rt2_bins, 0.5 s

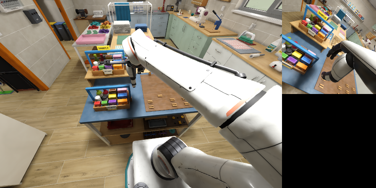R 466 145 303, 5 0 -100, 100 1 5, 73, tips 21 19 177, 34 113 178, 9 113 178, -14 57 94, -31 56 84. Base. Camera 17 148 686, 64 -7 -76, -11 -99 0

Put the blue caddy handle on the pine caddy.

1 128 128 128 128 128 128 118 128 128 128 128 128 128 128 128 128 128 128 128 128 128 128 128 128 128
